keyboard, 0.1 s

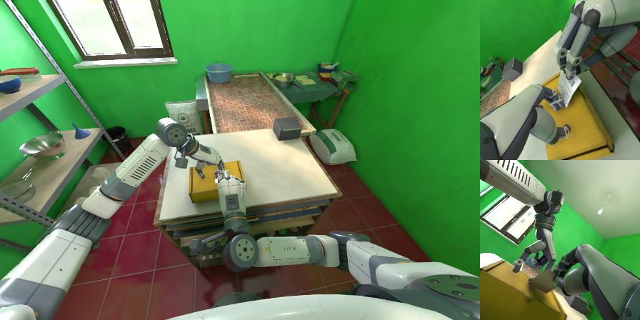R -51 428 321, -13 50 86, -9 -87 49, 0, tips 15 40 123, 24 51 125, 6 52 124, -10 42 56, -22 42 51. L -114 476 383, -13 99 -2, -95 -13 -29, 38, tips 15 -21 124, 23 -74 125, 7 -73 125, -10 -40 66, -22 -39 60. Base. Head -9 46. Camera 573, 0 72 70, 100 0 0

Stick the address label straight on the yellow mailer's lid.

R> r4 L> d1 r9 w14 q1 l1 z2
